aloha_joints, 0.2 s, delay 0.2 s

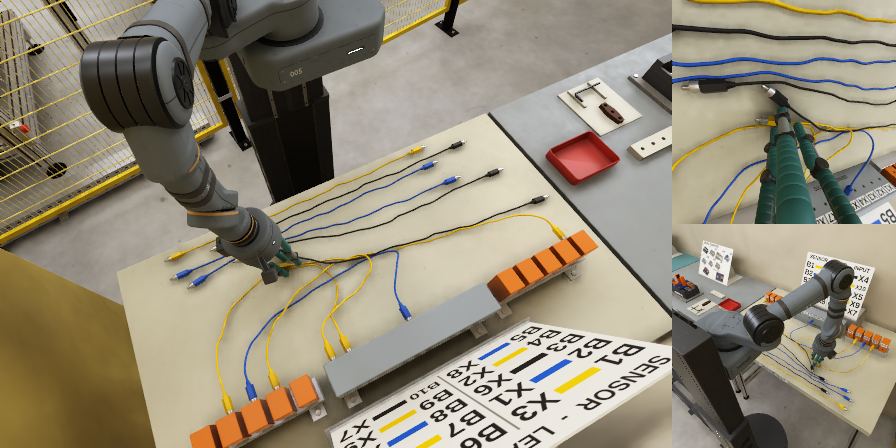R joints 75 -53 66 119 98 18 8, 394 -190 880, 8 25 -97, -68 72 13, 30. Torso joints 938. Base. Camera 730 -199 1683, -42 17 -89, 44 90 -4
[1.309, -0.916, 1.150, 2.072, 1.704, 0.311, 0.132, 0.23, 0.938, 0.000, 0.000, 0.000]

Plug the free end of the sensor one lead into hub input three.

[1.320, -0.930, 1.152, 2.070, 1.717, 0.311, 0.126, 0.08, 0.938, 0.000, 0.000, 0.000]
